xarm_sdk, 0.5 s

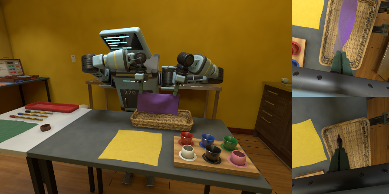R 359 80 217, -9 0 -100, -99 5 9, 2. L 368 287 216, -8 -21 -97, -100 5 7, 2. Base. Camera 1232 221 435, -95 -12 -27, -13 99 1
right.set_servo_cartesian([358.8, 80.4, 217.0, 175.0, 0.0, -93.1])
right.set_gripper_position(15)
left.set_servo_cartesian([367.7, 286.8, 215.6, 175.7, -12.2, -92.2])
left.set_gripper_position(16)
base.move(0.0, 0.0, 0.0)

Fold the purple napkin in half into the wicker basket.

right.set_servo_cartesian([246.7, 91.3, 182.5, 156.1, -0.1, -93.2])
right.set_gripper_position(0)
left.set_servo_cartesian([256.1, 297.0, 181.5, 155.8, -11.0, -88.2])
left.set_gripper_position(45)
base.move(0.0, -0.1, 0.0)
